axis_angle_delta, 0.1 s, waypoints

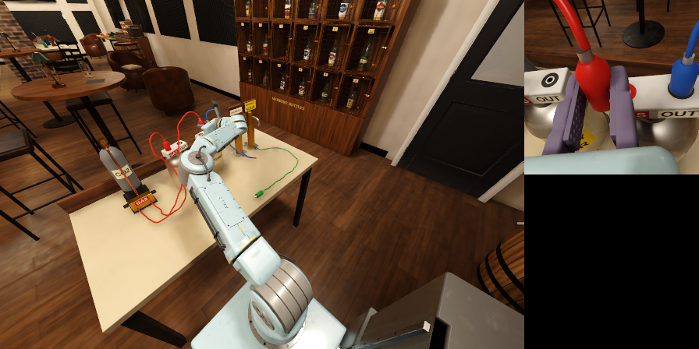R 777 -269 1063, 93 33 -15, 34 -94 0, 21. Base. Camera -2 124 1469, 52 -54 -67, -72 -70 0

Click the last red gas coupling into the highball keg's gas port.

position: 3.1 -1.1 -0.7; rotation: 0.25 -0.81 -0.53 8.2; gripper: 0.0
base: 0.0 0.0 0.0
